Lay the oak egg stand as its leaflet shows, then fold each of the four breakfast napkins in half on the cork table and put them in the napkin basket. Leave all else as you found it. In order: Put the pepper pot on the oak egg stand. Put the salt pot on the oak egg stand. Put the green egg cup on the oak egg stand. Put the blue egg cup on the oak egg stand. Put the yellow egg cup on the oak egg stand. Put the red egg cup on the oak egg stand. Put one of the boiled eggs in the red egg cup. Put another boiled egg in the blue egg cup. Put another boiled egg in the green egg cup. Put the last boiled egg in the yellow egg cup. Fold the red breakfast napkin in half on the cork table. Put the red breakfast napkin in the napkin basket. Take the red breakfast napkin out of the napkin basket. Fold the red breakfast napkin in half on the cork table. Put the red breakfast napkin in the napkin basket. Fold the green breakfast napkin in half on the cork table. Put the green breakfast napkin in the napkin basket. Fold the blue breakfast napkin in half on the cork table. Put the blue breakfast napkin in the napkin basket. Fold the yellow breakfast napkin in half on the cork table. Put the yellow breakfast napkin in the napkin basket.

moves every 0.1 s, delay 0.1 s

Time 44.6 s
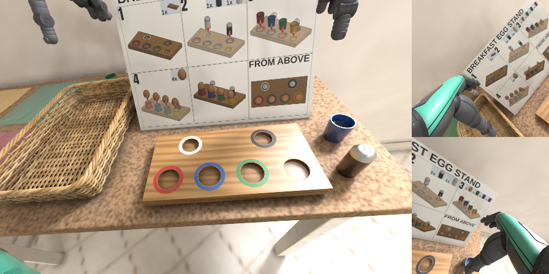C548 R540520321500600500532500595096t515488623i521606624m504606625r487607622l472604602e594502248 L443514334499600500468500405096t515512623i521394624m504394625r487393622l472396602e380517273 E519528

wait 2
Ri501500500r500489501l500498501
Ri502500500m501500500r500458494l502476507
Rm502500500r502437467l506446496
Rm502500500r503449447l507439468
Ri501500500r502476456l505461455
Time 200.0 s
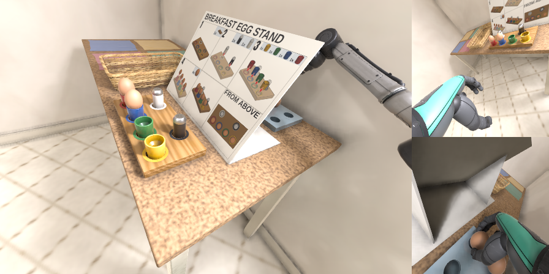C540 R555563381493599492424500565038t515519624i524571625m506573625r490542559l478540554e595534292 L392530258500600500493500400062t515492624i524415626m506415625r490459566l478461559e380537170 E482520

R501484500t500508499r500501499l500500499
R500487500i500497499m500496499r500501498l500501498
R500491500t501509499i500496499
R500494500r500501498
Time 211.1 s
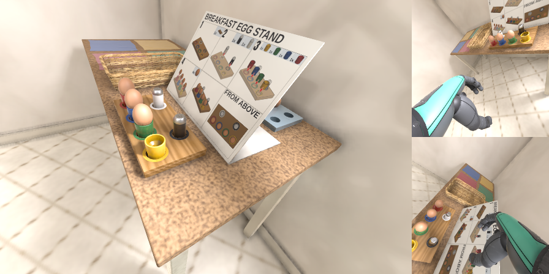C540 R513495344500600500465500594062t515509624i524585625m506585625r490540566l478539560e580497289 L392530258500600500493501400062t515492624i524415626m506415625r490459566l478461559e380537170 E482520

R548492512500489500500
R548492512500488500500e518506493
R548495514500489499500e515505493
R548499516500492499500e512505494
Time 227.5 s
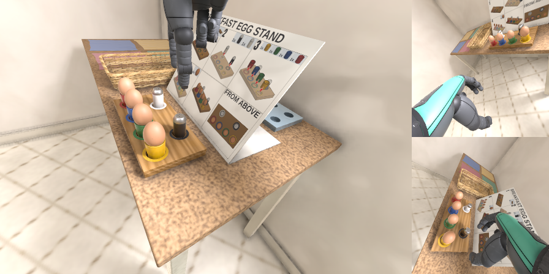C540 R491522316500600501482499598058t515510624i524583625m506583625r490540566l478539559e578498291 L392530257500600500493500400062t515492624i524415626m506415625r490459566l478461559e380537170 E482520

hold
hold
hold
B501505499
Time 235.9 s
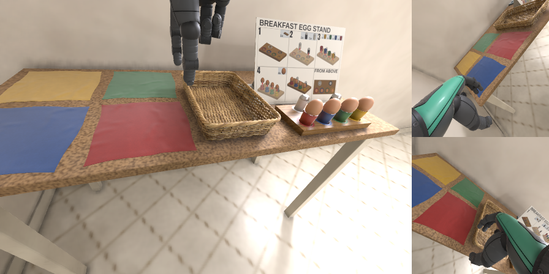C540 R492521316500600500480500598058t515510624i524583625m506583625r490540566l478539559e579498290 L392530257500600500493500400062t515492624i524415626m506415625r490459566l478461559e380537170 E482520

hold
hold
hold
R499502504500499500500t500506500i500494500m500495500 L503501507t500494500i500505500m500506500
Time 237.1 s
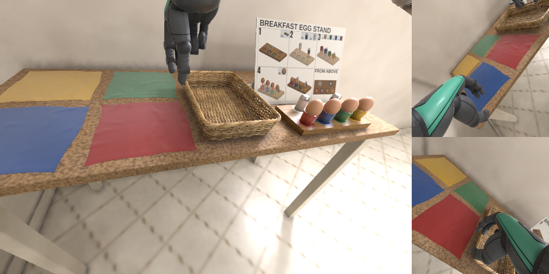C540 R488529331500600499467501595038t515521624i524573625m506574625r490540566l479539559e577504294 L402536282500600500492500400035t515478624i524428625m506428625r490460566l479461559e375530187 E482520

R493513524501494500500t500505499i499497500m500497500r500500499l500499500 L516509541t500501500m500500501
R493514525500493501500t500496501i500501501m500500501r500500501l500500501 L515509541m500499501r500500501
R493514525500493501500 L515508542501501501500e502491538
R493514524501494500500 L516509542e505490538
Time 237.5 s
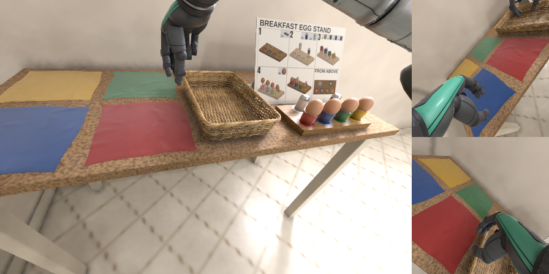C540 R485535342500600499458501591032t515524624i523571625m506571625r490540566l479539560e575508297 L409540300500600499492500400034t515478624i524429625m506429626r490460566l479461559e374527203 E482520

R492514524501493500500 L516508542
R492515524500493501500 L515509542501500500500
R493516523500493501500 L515509542
R493517523501494501500 L515510541501501500500
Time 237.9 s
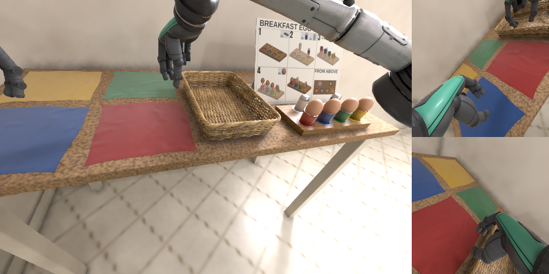C540 R481542353500600499449501586034t515523624i523572626m506571625r490540566l479539560e571513300 L416544318500600499491499400034t515478624i524429625m506428626r490460566l479461559e377523220 E482520

R494517522501495500500e490506504 L515511541
R494518521500496500500 L514512541
R494518521 L514513540e519498534
R494521520501498501500 L513516540e520500532
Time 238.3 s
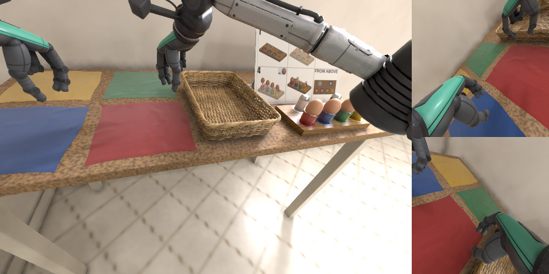C540 R479550363500600499443501582034t515523624i523572626m506571625r490540566l479539560e566516302 L423549336500600499490499401034t515478624i524429625m506428626r490460566l479461559e383523236 E482520

R494521518501498501500 L512518539e521502530
R495523517500498500500 L512523537
R495522516501498500500 L510524535
R496520514501498500500 L508524530
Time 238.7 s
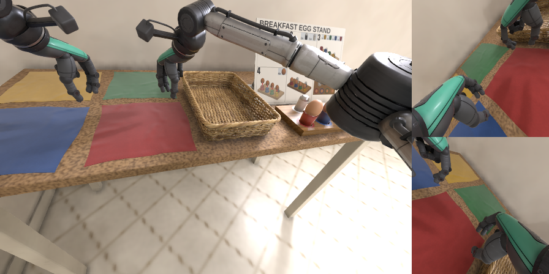C540 R476559371500600499440501580034t515523624i523572626m506571625r490540566l479539560e561521304 L428558353500600499490499401034t515478624i524429625m506428626r490460566l479461559e393524250 E482520

R496516512501498500500 L507520525
R497513508 L505515518
R498509505500499501500 L503511513
R499504503
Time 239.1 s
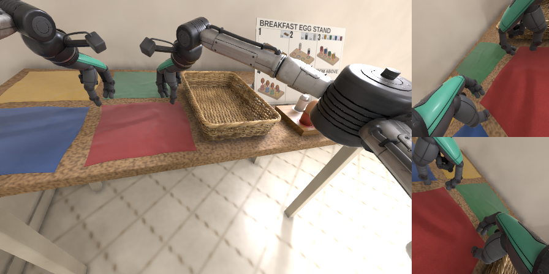C540 R475566376500600500439500579034t515523624i523572626m506571625r490540566l479539560e556525305 L431566363500600500490500401034t515478624i524429625m506428626r490460566l479461559e401528258 E482520

L500501502500500501500
hold
hold
hold
hold
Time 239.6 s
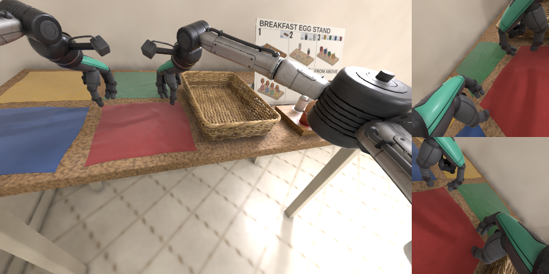C540 R474567376500600500438500578034t515523624i523572626m506571625r490540566l479539560e556526305 L432567364500600500490500401034t515478624i524429625m506428626r490460566l479461559e403529260 E482520

R500502499 L500501499
R500504499 L501504499
R501507499 L502507499
R501509499 L502509499
R500510499 L502509499
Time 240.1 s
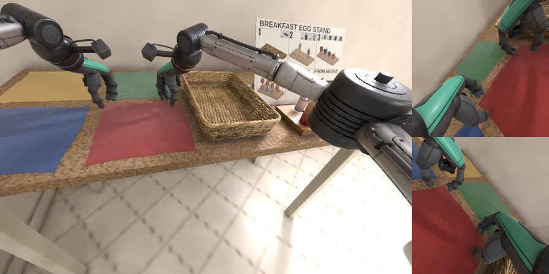C540 R475569376500600500438500579034t515523624i523572626m506571625r490540566l479539560e556527305 L432569364499600500490500401034t515478624i524429625m506428626r490460566l479461559e402530259 E482520

R500509499 L502509499
R500507499 L501507499
R500504500 L501505499
R500503500
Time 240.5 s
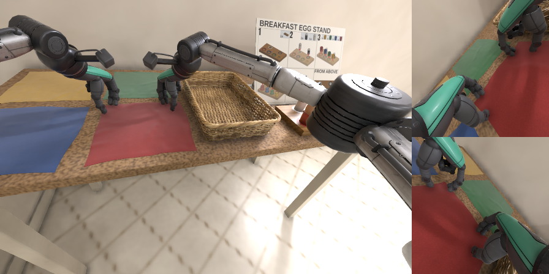C540 R475573376499600500438500579034t515523624i523571626m506571625r490540566l479539560e557529305 L433573363500600500490500401034t515478624i524429625m506428626r490460566l479461559e402531259 E482520

R500503500500500499500
Rm501501500
hold
hold
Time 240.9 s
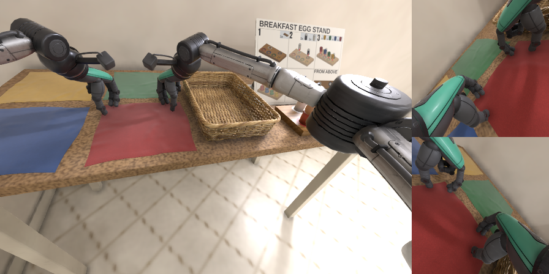C540 R474573376500600501438499579034t515522624i523571625m506571625r490540566l479539560e557529305 L433574363499600500490500401034t515478624i524429625m506428626r490460566l479461559e402532259 E482520

R500503499500500501500i501501500 L500501500501500499500m500500499
R501502499501500501500 L500502500503500499500
R500502499501500501500
R500502500t500499500
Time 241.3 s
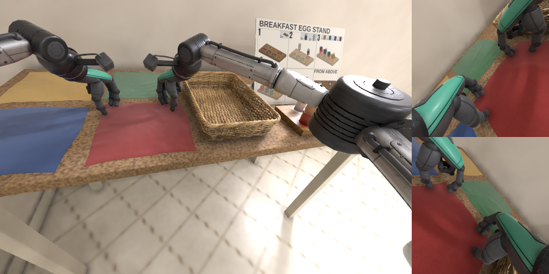C540 R474573376499600502438498579034t515523624i524572625m507572625r490540566l479539560e557529305 L433574363500600503490503401035t515478624i524429625m506429625r490460566l479461559e401532259 E482520

Rt500499500i499500500 Lm500500501
Lt500499501
Rt500502500i500497500m499497500 Lt500498501i500503500m500502501
Rt500504500i500495500m499495500 Lt500496500i500505500m500505500
Ri500495500 Lt500494500i500505500m500506500
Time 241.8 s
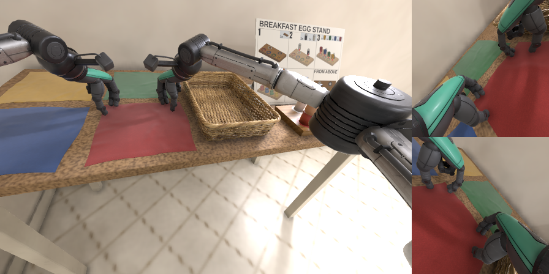C540 R474573376498600502438497579032t515523624i524570625m506570625r490540566l479539560e558529305 L433573363501600502490502401033t515478625i524430625m506429626r490460566l479461559e401532258 E482520

Rt500504500i500495500m500495500 Lt500494500i500505500m500506500
Rt501505500i500495500m500495500 Lt501494500i500505500m500506500
Ri500495500m500495500 Lt501498500i500505500m500506500
Rt501506500i500495500m500495500 Lt501499499i500505500m500506499
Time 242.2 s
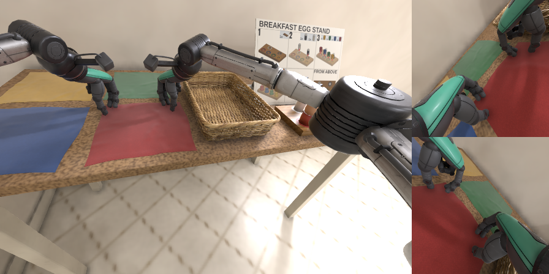C540 R474573376498600502438498579025t514524625i524564625m506564625r490540566l479539560e558529305 L433573363500600502490502401024t514476625i524437626m506437626r490460566l479461559e401532259 E482520

Rt501507500i500495500m500495500 Li500505500m500506500
Rt501508500i500495500m500495500 Li500506500m500506500
Rt500509499i500494500m500495500 Li500506500m500505500
Rt500504499i500494500m500495500 Li500506500m500506500
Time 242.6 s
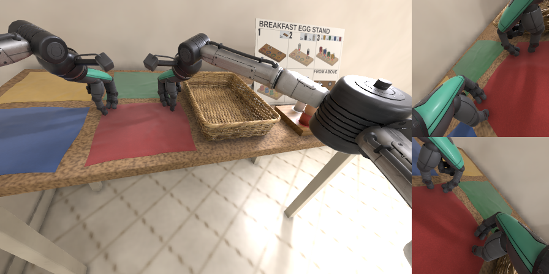C540 R474572376498600502438498579017t515525626i524558626m506558625r490540566l479539560e558529305 L433573363500600502490502401018t515477624i524443626m506445626r490460566l479461559e401532259 E482520

Ri500494500m500495500 Li500506500m500506500
Ri500494500m500495500 Li500506499m500506500
Ri500494499m500495500 Lt500496500m500501499
Ri500495499m500495500 Lt501485498i498506498m499505497r500500498l500500499
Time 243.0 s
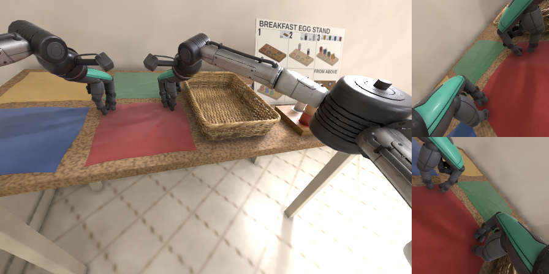C540 R474573376498600502438498579010t514526625i524551626m506552625r490540566l479539560e558529305 L433573363500600502490502401011t515477624i524451625m506451626r490460566l479461559e401532258 E482520

Rt501506499i499498499m500499499 Lt502474493i497509496m499509494r500500497l500500498
Rt502517496i498495498m500496497r500500498l500500499 Lt503468489i496512494m499513493l501500497
Rt503527492i497491496m499492495r500500497l500500497 Lt500502502i501498501m500498503r500500501l500500501
Rt503532488i496488494m499489493r500500497l501500497 Lt500501502i501498501m500497503
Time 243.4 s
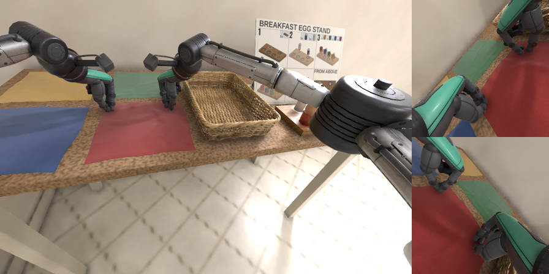C540 R474573376498600502438498579000t515534624i523545624m506547624r490540565l478539559e558529305 L433574363500600502490502401000t515462622i523455624m506457622r491460564l479461557e401532258 E482520

Rt503523490m499491495r500500497 Lt500499502
Rt503522490r500500497l501501498 Lt499497501
Ri496488495l501500498 Lt499496501
R500500500m499492496r500500497l500500498 L500500500t499495500
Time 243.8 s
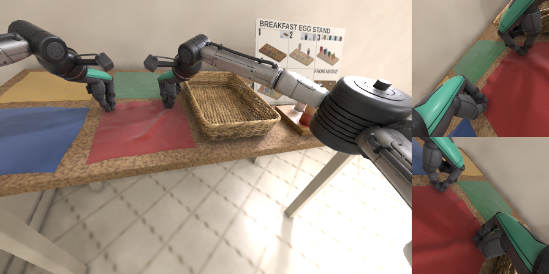C540 R474573376498600502438497579000t515540622i523546624m506544622r490540561l479540556e558529305 L433574363500600503490503401000t516462625i524452625m506454625r490460566l479461559e401532258 E482520

Rl500500498 Lt499494500
Rr500501497l500500498 Lt499492499
Rm499492495l500501498
Rr500501498l500501498 Lt500488496i498506498m500505498
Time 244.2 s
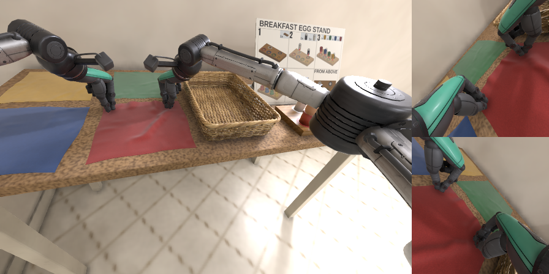C540 R474573376498600502438497579000t515540622i522546624m506544623r490541559l479540553e558529305 L433573363500600502490502401000t516460626i525451625m506453626r490460566l479461559e401532258 E482520

Rr500501498 Lt502478490i496511495m499510494r500500497l500499498
Rm499492495l500501499 Lt503469484i494515493m498514491l501500497
Rr499501499l500501499 Lt503470485l501499497
Rr499501499 Li494513494r500500497l501499498
Rt503522490r499501499 Ll500500498
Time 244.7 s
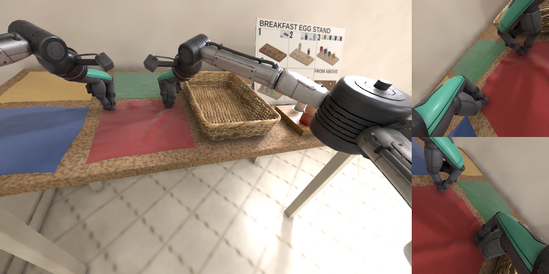C540 R474573376498600502438497579000t515540622i522546624m506544622r490542556l478541551e558529305 L433574363500600502490502401000t516454624i525452625m506456624r491460563l479461557e401532258 E482520

Li494515493r499500497l500500498
R500496500499500499500r500501500 L500497500499500500500r499500497l500500498
R499492500498500498500 L501494500498500500500l500499498
R499491499 L501492499498500500500r500499497l500499498
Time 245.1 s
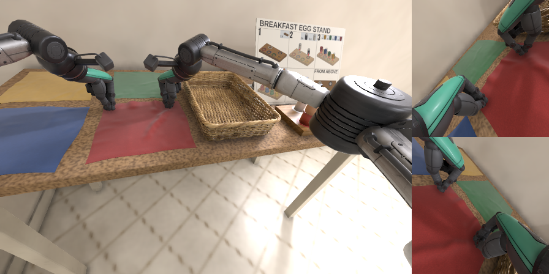C540 R475573376499600501438498579000t515540622i523546624m506544622r490543556l478542551e558529305 L433573363500600502490502401000t516454624i525452625m506456624r490460560l479460554e401532258 E482520

R500494499 L501494499t499503501i499498501m501494502r500498500l500499500
R500497499 L501497499r500499504l501501503
Rt503519492i498492495m499495496r500501499l500500499 Lr500500506l501501505
Rt501510496i499496498m499500499r500501498l500501498 Lt499494498i498504498m500500499r500500503l501501502
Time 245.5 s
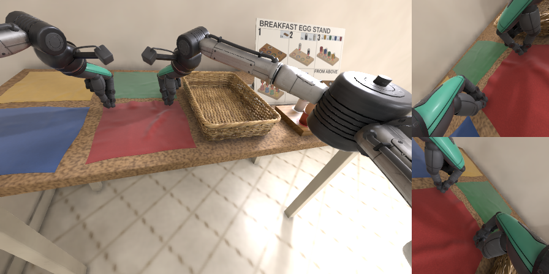C540 R474570376500600500438500579000t515540622i523546624m506544623r490543556l478542551e556528305 L433571363500600500490500401000t516456624i525450626m506453625r490459558l478459553e402531259 E482520

R500499500t500502499i500501500m499504501r500501498 Lt499495498r500499498l500499498
Rt499496500i500503501m499505502r500500499l500501500 Lt499499499i499502499m499498500r500500497l500500498
Rt499494501i501505501m500507503r500500501l500499501 Lt500503500i500499500m500495501r500500499
R500500499t499485502i502515502m500516503r500497503l501498503 L500500498t500515502i502488502m500485503r500500502l500500502
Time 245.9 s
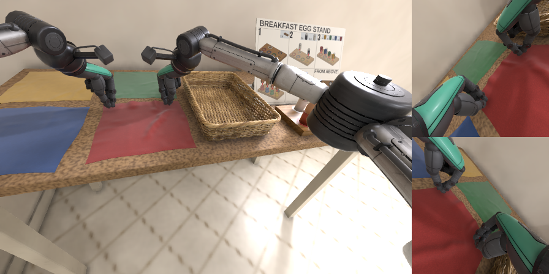C540 R474570376500600500438500579000t515540622i524549625m505547623r490544554l478543549e556528305 L433571363500600500490500401000t516455624i524448626m506452624r490458560l479460555e402531259 E482520

Rt499477502i502528502m500524502r500497510l501497505 Lt500525501i501477501m500474502r500501505l500501504
R501500499t500477501i500527500m500524500r500498507l501497508 Lt499530500i501476500m500473501r500501505
Ri499518499m501520499r500499505 L501499499i499485499m500481499r500501503l501501503
Ri498508499r500500502 Li498490498m500490499r500500502
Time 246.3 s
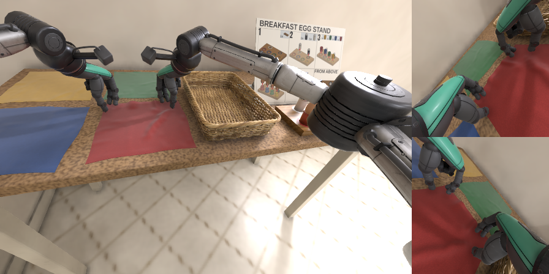C540 R474570376500600500438500579031t514522624i526569627m505567626r490541561l478540553e557528305 L433571363500600500490500401025t516473625i526432627m506432627r490459564l478461557e401531259 E482520

Rt501499500m501505499r500500502l501500502 L500499500t500503500m500497499
Ri499501499m500501500r500500502
Rr500500502 Li500499500
hold
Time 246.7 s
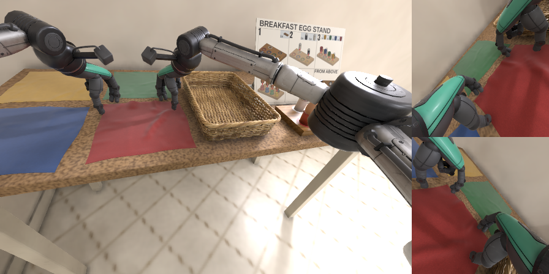C540 R474570376500600500438500579054t515512624i524581625m506582625r490540565l479539559e557528305 L433571363500600500490500401054t515488625i524419625m506419625r490460566l479461559e401531259 E482520

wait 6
R500500499 L500501499
R500502499 L500503499
R500504500 L500504500
R500505500 L500505500
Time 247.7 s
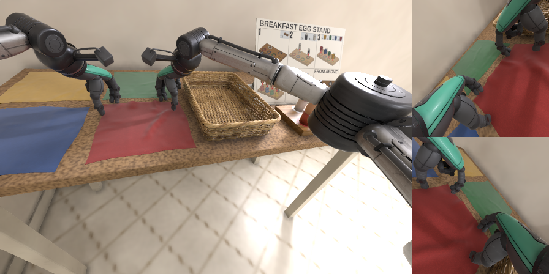C540 R474571375500600500438500579054t515513624i524582625m506582625r490540566l479539559e557528305 L433572362500600500490500401054t515488625i524419625m506419625r490460566l479461559e401531259 E482520

R500505500 L500505500
R500504499 L500503500
R500503499 L500502500
R500502500 L500503499
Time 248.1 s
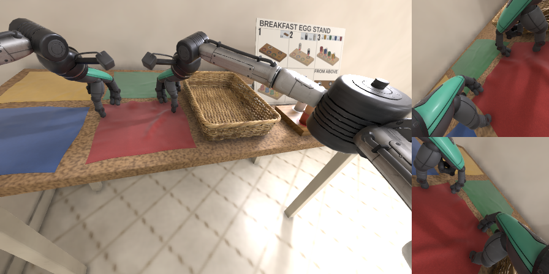C540 R474573375500600500438500579054t515513624i524582625m506582625r490540566l479539559e557529305 L433573363500600500490500401054t515488625i524419625m506419625r490460566l479461559e401532259 E482520

R500503500
L500503500
Lm501500500
Rm501499500
Lt499500500
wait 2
Rt499505500i500495500m500495500 Lt500495500i500505500m500505500
hold
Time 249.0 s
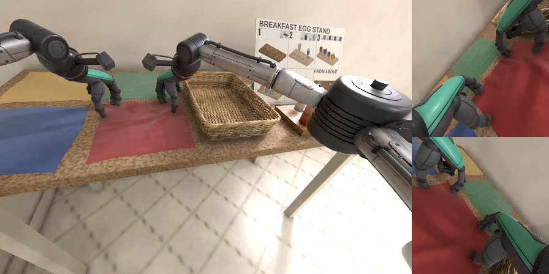C540 R474573376499600501438499579054t516513624i524582625m506582625r490540566l479539559e557530305 L433574363500600500490500400054t515488624i524419625m507419625r490460566l479461559e401532259 E482520

Ri500495500 Li500505500
Rt500504500i500495500m500496500 Li500505500m500505500
Rt500504500m500496500 Lt500495500i500505500m500505500
Ri500496500m500496500 Lt500500499i500505500m500505500
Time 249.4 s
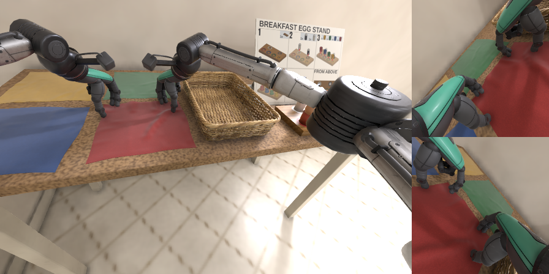C540 R474573376499600500438499579047t515516624i524577625m506579625r490540566l479539559e557530305 L433574363500600500490500401048t515487625i524424625m507423625r490460566l479461559e401532259 E482520

Rt500504500i500496500m500495500 Li500505500m500505500
Rt500505500i500496500 Li500506500m500505500
Ri500495500m500495500 Li500506500m500505500
Rt500505500i500495500m500495500 Lt500500501i500507500m500505500
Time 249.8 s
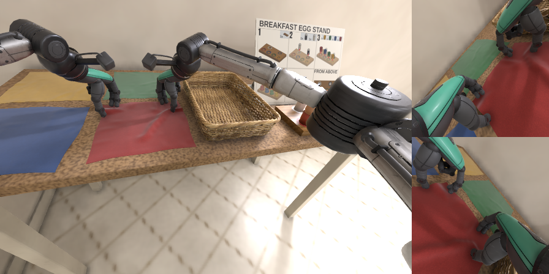C540 R474573376499600500438499579041t515518625i524573625m506575625r490540566l479539559e557529305 L433574363500600501490501400043t515487624i524428626m507429625r490460566l479461559e401532259 E482520

Rt500506500i500495500m500495500 Li500502499m500505500
Ri500494500m500495500 L500504499m500505500
Rt500506500i500497500m500495500 Lm500505500
Rt500506499i500499499m500495500 Lm500505500
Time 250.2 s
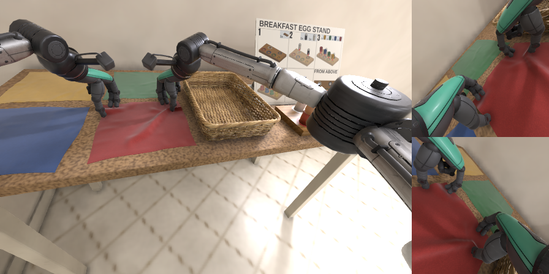C540 R474573376499600500438499579032t515523625i524571626m506569625r490540566l479539559e557529305 L433574363501600501490501400038t515486624i524430625m507436625r490460566l479461559e401532259 E482520

Rt500506499m500495500 Lm500505500
Rm500495500 Lm500505500
Rt500504500i499500500m500495500 Lm500506500
Rm500495500 Lm500503500
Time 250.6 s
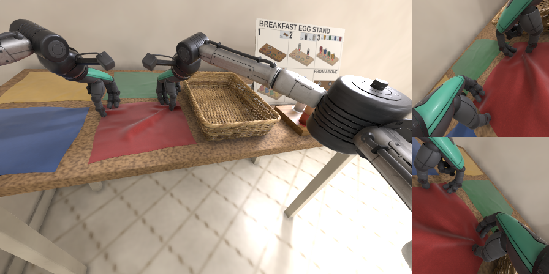C540 R474573376499600500438499579025t515528624i524571625m506564625r490540566l479539559e557529305 L433574363500600500490500401035t515486625i524431625m507440626r490460566l479461559e401532259 E482520

Rt500503500i500501500m500499500 Lt501492499i499502500m499503498r500500499
Rt500504500m500501500 Lt501487499i499504500m499505498r500500497l500500498
Rt500504500 Lt501485498i499505499m499505497
Rt500504500 Lm500504499r500500497l501500497
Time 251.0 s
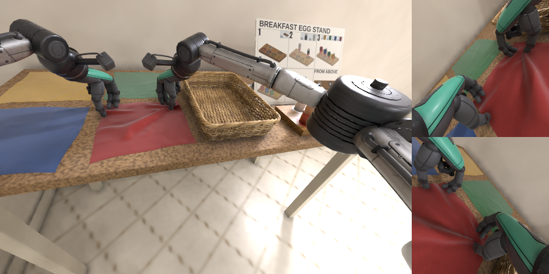C540 R474573376499600500438499579021t515531624i524572625m506562626r490540566l479539559e557529305 L433574363500600500490500401033t515485624i524432625m506443625r490460566l479461559e401532259 E482520

Rt500505500 Lt501489498i500504499m500503499r500500497
Rt500505500 Lr500500497l501499497
Rt500506500 Lt501493499i500503500m500502500r500500497
Rt501504498i500499500m500498499 Lt500494499m500502500r500500497l500500498
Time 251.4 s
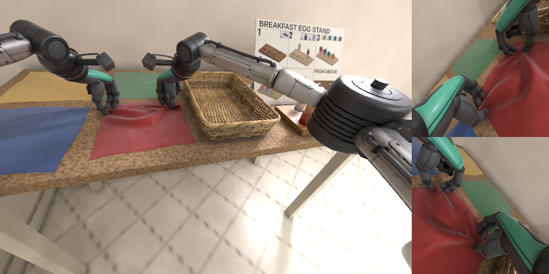C540 R474573376500600500438500579020t515533625i524572625m506564626r490540566l479539559e557529306 L433574362500600500490500401016t515474623i523437624m506448623r490460562l480461556e401533259 E482520

Rt501509497i499497500m500495499r500500499l500501499 Lt500495500i500502500m500503500l500500498
Rt501513495i499494499m500493498r500500497l500500497 Lt500496500i500503500m500503500r500499497l500500498
Rt501511497l501500497 Lt500496500i500503500m500503500l500499498
Rr500500497l501500497 Lt500495499i500504499m500503499
